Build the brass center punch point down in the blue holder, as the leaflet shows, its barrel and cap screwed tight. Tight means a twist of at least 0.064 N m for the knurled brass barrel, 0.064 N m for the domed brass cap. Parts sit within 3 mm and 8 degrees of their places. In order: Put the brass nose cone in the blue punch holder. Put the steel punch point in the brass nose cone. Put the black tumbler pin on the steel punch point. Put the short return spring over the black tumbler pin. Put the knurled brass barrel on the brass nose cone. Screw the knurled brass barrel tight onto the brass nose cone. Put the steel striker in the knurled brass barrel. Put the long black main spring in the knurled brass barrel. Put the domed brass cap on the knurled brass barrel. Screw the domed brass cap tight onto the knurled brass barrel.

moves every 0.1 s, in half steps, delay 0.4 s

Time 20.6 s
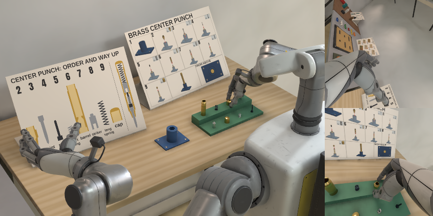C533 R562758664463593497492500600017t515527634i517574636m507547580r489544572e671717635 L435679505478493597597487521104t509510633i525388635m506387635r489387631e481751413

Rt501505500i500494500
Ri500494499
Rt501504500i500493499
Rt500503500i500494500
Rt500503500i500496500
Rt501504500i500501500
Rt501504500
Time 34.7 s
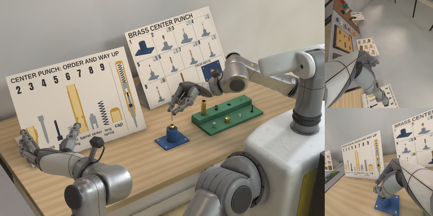C533 R508738619435559452441500581000t516537634i517559636m507547576r489544568e637740638 L435679505478493597597487521104t509510633i525388635m506387635r489387631e481751413

hold
hold
R504498500
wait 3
R502512501
R502524501
R502530501
R502528501
R504530500
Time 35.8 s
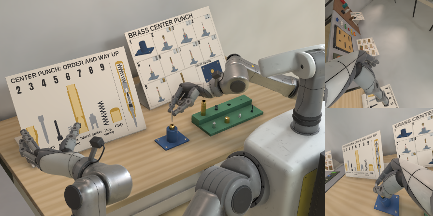C533 R509739619435559452441500580000t516537634i517559636m507547576r489544568e637740638 L434679505478492597597487521104t509510633i525388635m506387635r489387631e481751413

R503530499
R503526499
R503518499
R503508499
R503502499
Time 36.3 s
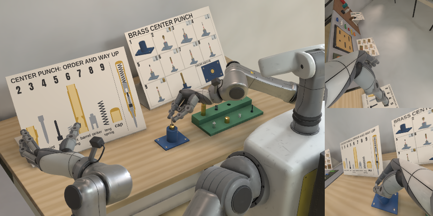C533 R509746619435559452441500580000t516537634i517559636m507547576r489544568e639744636 L434679505478493597597487521104t509510633i525388635m506387635r489387631e481751413

hold
hold
Ri500498499
R502498501t500501500i500499500
Rt500499500i500501500
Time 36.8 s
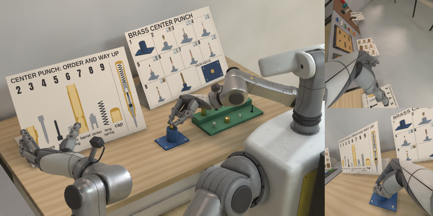C533 R509751619435559452441500580000t516537634i517559636m507547576r489544568e640746634 L434679505478493597597487521104t509510633i525388635m506387635r489387631e481751413

hold
Rt500499500i500501500
Rt500499500
Rt499497500i499503500
R504496500t499493500i499508500m500500501r500500501
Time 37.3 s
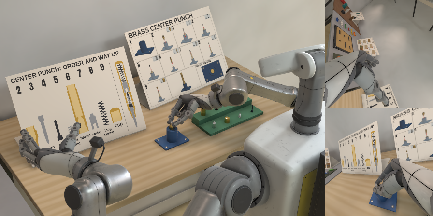C533 R508751619435559452441500580001t516536634i517560636m507547576r489544568e640746634 L434679505478493597597487521104t509510633i525388635m506387635r489387631e481751413

R513484505t499495500i499509500m500500502r500500502
R524468514498502499500i499507500m500500502r500500503e515486506
R548460526500508500500t500501500m500500502
R568462535500514500500t500502500m500500502
R587472541500518500500
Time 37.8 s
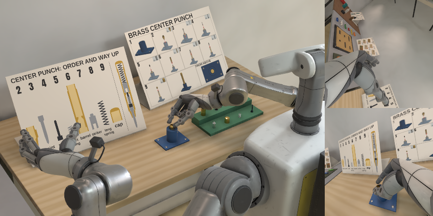C533 R509750619435559452441500580008t515532634i517564636m507547577r489544568e640746635 L434679505478493597597487521104t509510633i525388635m506387635r489387631e481751413

R599484543500522500500
R603494545500526500500
R603500543500528500500
R603504543500528500500
R603508543500530500500e596476451
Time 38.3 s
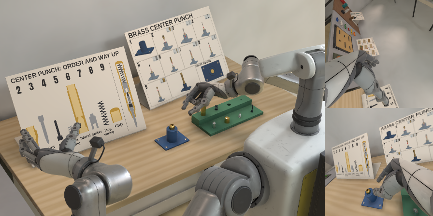C533 R524742628430559459450500587010t515532634i516569636m507547580r489544571e652740635 L435679505478492597597487521104t509510633i525388635m506387635r489387631e481751413

R602512540500530500500e591478447
R602516540500530500500e587476443
R602518542500530500500
R602518542500530500500
R599522543501528498500
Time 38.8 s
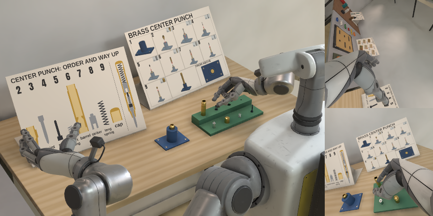C533 R550743640422559479474500596010t515532634i516569636m507547580r489544571e679733625 L435679505478492597597487521104t509510633i525388635m506387635r489387631e481751413

R597524543501526498500
R586524538500522500500
R571522532500516500500
R549518523500510500500
R529514514500506500500
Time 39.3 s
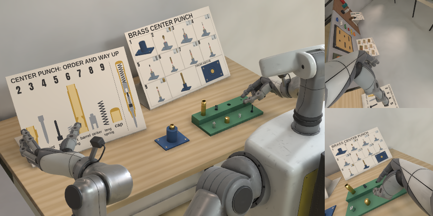C533 R576747652419559499499500600010t515532634i516569636m507547580r489544571e700726610 L435679505478492597597487521104t509510633i525388635m506387635r489387631e481751413

R514510508500504500500
hold
R503502499
hold
hold
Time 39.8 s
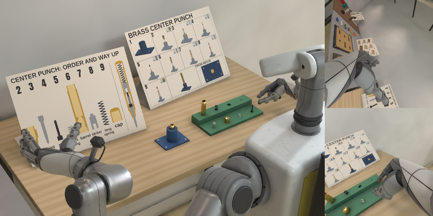C533 R590752659419558507509500600010t515532634i516569636m507547580r489544571e709723599 L435679505478493597597487521104t509510633i525388635m506387635r489387631e481751413

hold
hold
hold
R499498497
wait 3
R492510499t500503500i500496500
R481522499500502500500t500503499i500495499m500500499r500500499
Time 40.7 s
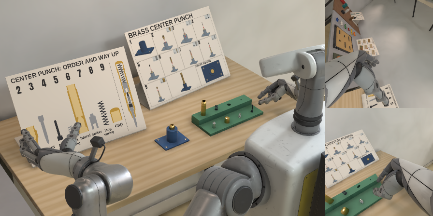C533 R590753659419559508510500600010t515532634i516569636m507547580r489544571e709724599 L435679505478493597597487521104t509510633i525388635m506387635r489387631e481751413

R476530501t500501500i500497500m500499500r500500501
R476530501t500502500
R482524501m500500501r500500501
R489514500t500501500
R494508498
hold
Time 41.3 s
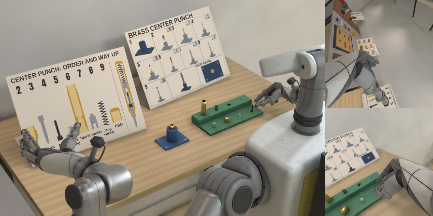C533 R586757659419559508510500599005t516534634i517565635m507547580r489544571e706730601 L435679505478493597597487521104t509510633i525388635m506387635r489387631e481751413

hold
R501500498
hold
hold
hold
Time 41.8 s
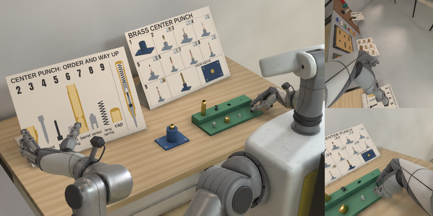C533 R583761660419559508510500599005t516535634i517566636m507547581r489544572e703735601 L435679505478493597597487521104t509510633i525388635m506387635r489387631e481751413

hold
R503500499
hold
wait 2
Rt501503500i501495499
Rt501504500i501493499
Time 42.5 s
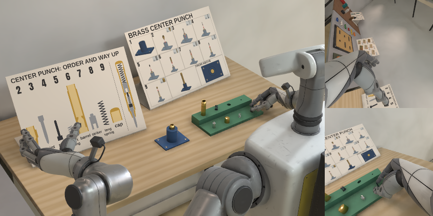C533 R583761660419559508510500599005t516535634i517566636m507547581r489543572e703735601 L435679505478493597597487521104t509510633i525388635m506387635r489387631e481751413

Rt501504500i501494500
Rt500504500i500496500
Rt500504500i500496500
Rt501504500i501495500
Rt500500499i500498500
R503498499500498500500t500500499m500500499r500500499
R501488498i500499499m500500498r500500498
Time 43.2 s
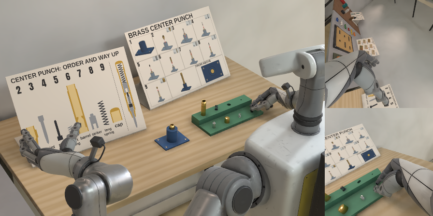C533 R583761660419559508510500599000t517540634i518559636m507547581r489543572e703735601 L435679505478493597597487521104t509510633i525388635m506387635r489387631e481751413

R497470497500498500500
R479452489500494500500t500502500
R454444474500486500500m500500499
R431448463500480500500
R418458457500478500500
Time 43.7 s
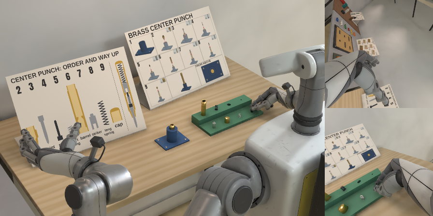C533 R583761660419559508510500600000t517540634i518557636m507547580r489544571e704734602 L435679505478493597597487521104t509510633i525388635m506387635r489387631e481751413

R413466453500474500500
R412472452500472500500
R410478452500470500500
R408482451499470502500
R408484451499470502500
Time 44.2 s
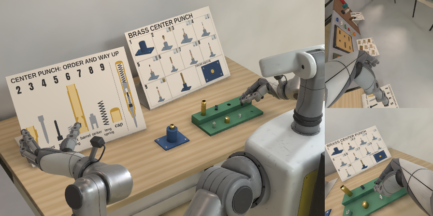C533 R570749653419559498498500600000t517541634i518558636m507547578r489544570e696730612 L435679505478493597597487521104t509510633i525388635m506387635r489387631e481751413

R408488451500470500500
R408490451500470500500
R407492453499472502500
R408494451499472502500e404528527
R408498451501474503500
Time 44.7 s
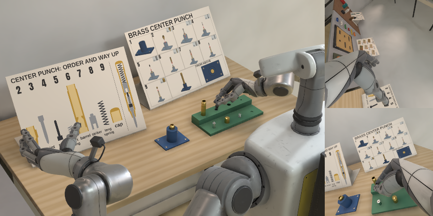C533 R546744640422559477472500596000t517541634i518558636m507547578r489544570e677735626 L435679505478493597597487521104t509510633i525388635m506387635r489387631e481751413

R415500454502478501500
R427502461500484500500
R447504471499490502500
R468506482499494502500
R485504489
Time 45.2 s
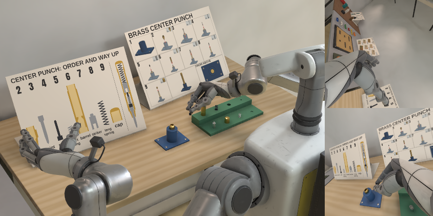C533 R522742626431559459449500586000t517541634i518558636m507547578r489543570e652740635 L435679505478493597597487521104t509510633i525388635m506387635r489387631e481751413

R496502494
R499502497
hold
hold
hold
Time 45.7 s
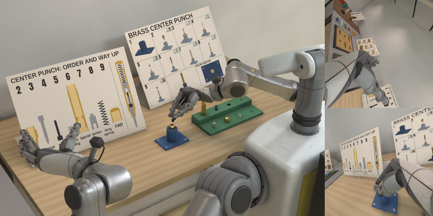C533 R509743619435559452441500581000t517541634i518558636m507547578r489543570e638743637 L434679505478493597597487521104t509510633i525388635m506387635r489387631e481751413

hold
hold
R504500500
hold
R504498500
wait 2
R502506501500498500500
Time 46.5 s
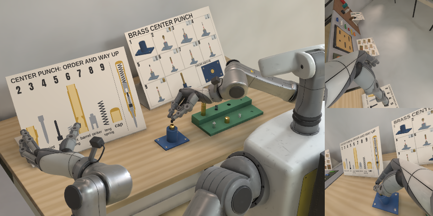C533 R508744619435559452441500581000t517541634i518558636m507547578r489543570e638743636 L434679505478493597597487521104t509510633i525388635m506387635r489387631e481751413

R502512501
R504516502
R504516500
R503516499
R503514499
hold
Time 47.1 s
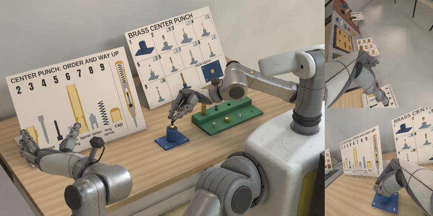C533 R509745619435559452441500580000t517541634i518558636m507547578r489543570e638744636 L434679505478493597597487521104t509510633i525388635m506387635r489387631e481751413

hold
hold
Rt500501500i500499500
Rt500501500i500499500
Rt500499500i500501500
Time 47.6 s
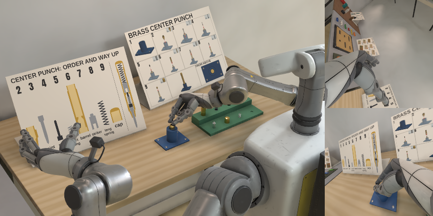C533 R509749619435559452440500580000t517541634i518558636m507547578r489543570e639746635 L434679505478493597597487521104t509510633i525388635m506387635r489387631e481751413

hold
Rt500498500i500502500
Rt500498500
Rt499495500i499507500m500500501
R504496502t499492500i499509500r500500501
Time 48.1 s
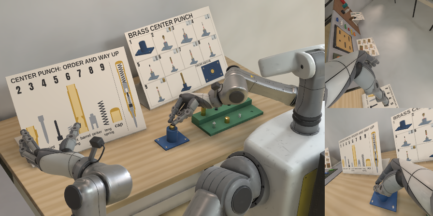C533 R509749619435559452440500580000t517540634i518558636m507547578r489543570e639746635 L434679505478493597597487521104t509510633i525388635m506387635r489387631e481751413

R510484506t499492500i499510500m500500502
R522472514500502500500t499495500
R545466523501506498500r500500501
R567468532503512499500
R585478540503518497500
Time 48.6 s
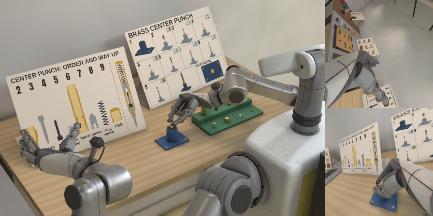C533 R509749619435559452440500580004t516535634i517564636m507547579r489543570e639745635 L434679505478493597597487521104t509510633i525388635m506387635r489387631e481751413

R595490542502520494500e593478485
R600502541502522494500e594476476
R600508541502524494500e597474471
R598512541502526494500
R598516541503528493500
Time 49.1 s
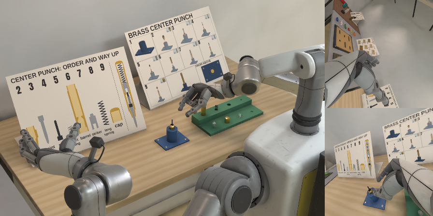C533 R521742626432560458448500585012t515530634i517571636m507547580r489543571e652739636 L435679505478492597597487521104t509510633i525388635m506387635r489387631e481751413

R598518541503528493500
R596520540500526494500
R596524540500524494500
R592528538500522494500
R579526533502518494500
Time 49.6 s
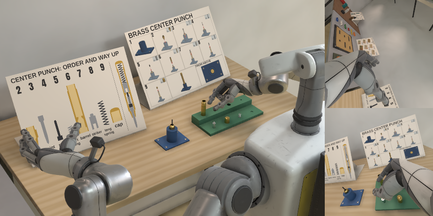C533 R547745638428565476468500595012t515530634i517571636m507547580r489543571e676731628 L435679505478492597597487521104t509510633i525388635m506387635r489387631e481751413

R565524527502514496500
R544518520502510496500
R526512511
R513508505
hold
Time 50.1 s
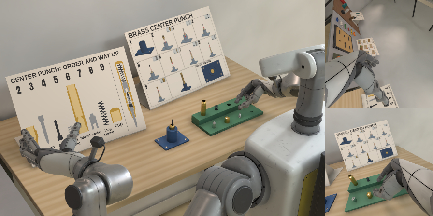C533 R570751649428568491488500599012t515530634i517571636m507547580r489543571e696721616 L435679505478492597597488521104t509510633i525388635m506387635r489387631e481751413

R502502501500502500500
hold
hold
hold
hold
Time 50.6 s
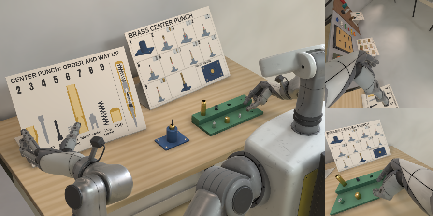C533 R577754652428570494492500600012t515530634i517571636m507547580r489543571e700718612 L435679505478493597597487521104t509510633i525388635m506387635r489387631e481751413

R501498498
R499498497
hold
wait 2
R493510497
R484522496
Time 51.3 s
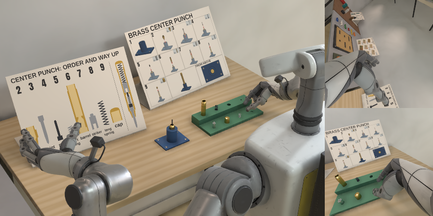C533 R576755652428570495493500600012t515530634i517571636m507547580r489543571e700718612 L435679505478493597597487521104t509510633i525388635m506387635r489387631e481751413

R480532496
R479532498
R484526498
R490516498
R496508498
R499504497
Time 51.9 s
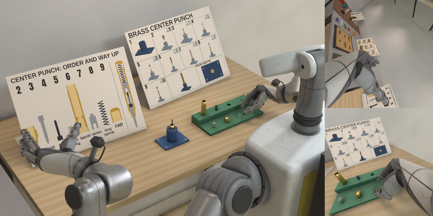C533 R573759652428570495493500600012t515530634i517571636m507547580r489543571e697724613 L435679505478493597597487521104t509510633i525388635m506387635r489387631e481751413

hold
R501500498
hold
hold
Rt501504500i500496500
